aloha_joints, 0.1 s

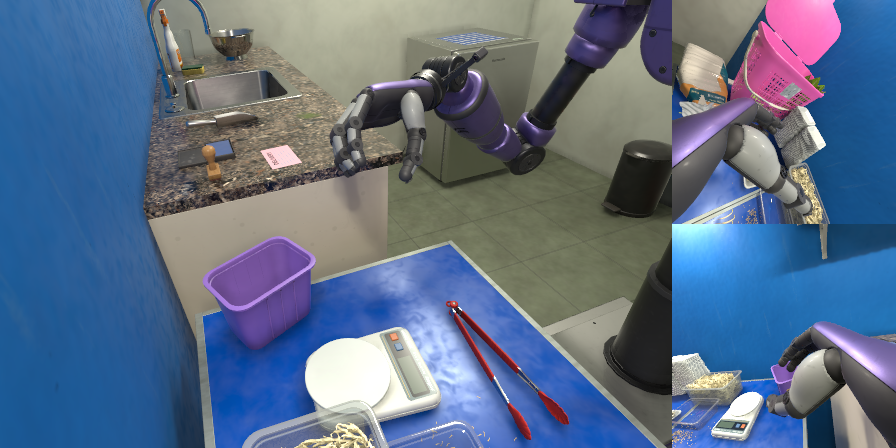R joints 10 17 1 130 39 -58 39, 741 -237 267, 41 72 -56, 90 -23 37, 75, tips 26 30 218, 37 130 219, 7 131 219, -22 132 213, -48 140 191. L joints 4 19 -5 142 -15 -75 124, 727 419 293, 92 -34 -21, -29 -93 23, 168, tips 26 18 216, 37 -182 218, 7 -183 219, -22 -184 213, -49 -181 180. Torso joints 416. Camera 1041 405 612, -24 -79 -56, -94 34 -7
[0.069, 0.335, -0.091, 2.471, -0.264, -1.308, 2.161, 1.00, 0.026, 0.018, 0.216, 0.037, -0.182, 0.218, 0.007, -0.183, 0.219, -0.022, -0.184, 0.213, -0.049, -0.181, 0.180, 0.181, 0.304, 0.026, 2.274, 0.672, -1.016, 0.682, 0.44, 0.026, 0.030, 0.218, 0.037, 0.130, 0.219, 0.007, 0.131, 0.219, -0.022, 0.132, 0.213, -0.048, 0.140, 0.191, 0.416]

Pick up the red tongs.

[0.066, 0.336, -0.090, 2.471, -0.262, -1.303, 2.162, 1.00, 0.026, 0.018, 0.216, 0.037, -0.182, 0.218, 0.007, -0.183, 0.219, -0.022, -0.184, 0.213, -0.049, -0.181, 0.180, 0.208, 0.267, -0.075, 2.303, 0.547, -1.098, 0.700, 0.43, 0.026, 0.028, 0.218, 0.037, 0.129, 0.219, 0.007, 0.131, 0.218, -0.022, 0.129, 0.213, -0.048, 0.134, 0.191, 0.417]
